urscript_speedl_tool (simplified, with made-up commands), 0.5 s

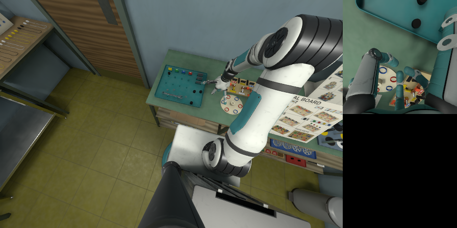R 335 742 473, -4 100 3, 74 1 67, 20, tips 0 -18 133, 112 -36 129, 10 14 133, -10 14 132, -112 -36 129. Base. Camera 818, 0 93 36, 100 0 0

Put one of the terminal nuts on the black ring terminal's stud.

speedl(in_tool([0.177, -0.210, 0.027, -0.01, -0.06, -0.89]), a=5)
rq_move(223)
set_thumb([0.000, 0.000, 0.000])
set_index([0.000, 0.000, 0.000])
set_middle([0.000, 0.000, 0.000])
set_ring([0.000, 0.000, 0.000])
set_little([0.000, 0.000, 0.000])
set_base([0.000, 0.000, 0.000])
